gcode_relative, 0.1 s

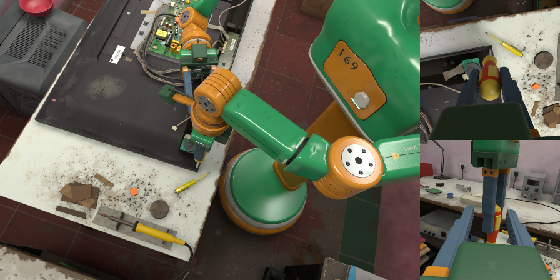R 357 -111 199, 34 94 1, 94 -34 -2, 42. L 389 -49 155, 0 -1 -100, 75 66 0, 25. Camera 546 140 771, -27 -30 -92, -88 45 11

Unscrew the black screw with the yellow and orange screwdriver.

T2 G91 G1 X-0.4 Y-0.1 Z0.1 A-0.1 B0.0 C12.1 S0.0
